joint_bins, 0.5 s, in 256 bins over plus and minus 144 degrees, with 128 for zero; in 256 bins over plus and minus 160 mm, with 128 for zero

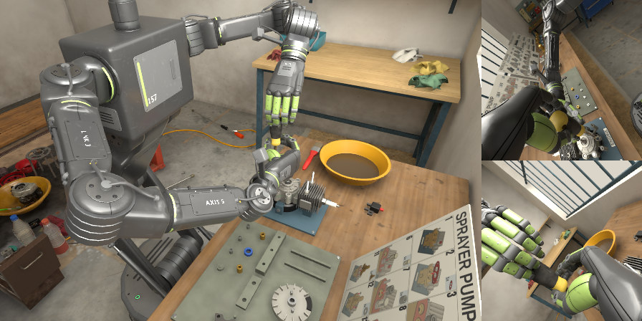R joints 75 38 -104 92 17 38 144, 417 38 1038, -61 79 0, 79 61 -1, 19, tips 15 30 124, 23 64 125, 6 65 125, -10 40 62, -21 39 56. L joints 99 40 -85 107 113 -63 -21, 413 43 1103, -1 0 -100, -6 100 0, 23, tips 16 -30 124, 21 -69 126, 4 -66 125, -13 -61 122, -28 -63 109. Torso joints 453. Base. Camera 645 -597 1476, -37 71 -60, 89 45 -2

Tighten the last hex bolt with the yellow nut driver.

120 133 136 138 133 113 119 12 128 128 128 128 127 128 128 127 128 128 129 126 128 128 126 125 126 131 123 133 122 115 19 128 126 127 128 129 128 128 129 128 128 128 128 128 128 128 128 128 128 128
